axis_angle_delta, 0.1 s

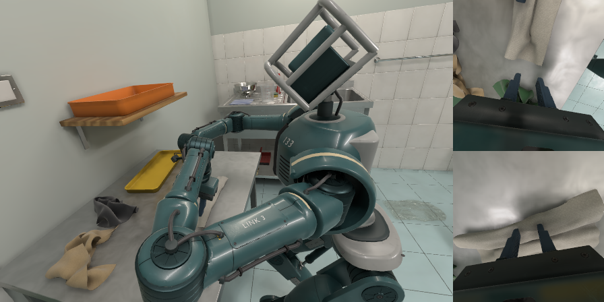R 457 -4 850, 0 2 -100, -2 -100 -2, 36. L 389 161 913, 26 0 -97, -97 1 -26, 32. Base. Camera 121 606 1330, 28 -86 -42, -96 -26 -10

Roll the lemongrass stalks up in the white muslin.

right position: -0.7 0.0 -0.1; rotation: -0.59 0.80 -0.05 0.1; gripper: 3.6
left position: 0.0 0.0 0.0
base: 0.0 0.0 0.0
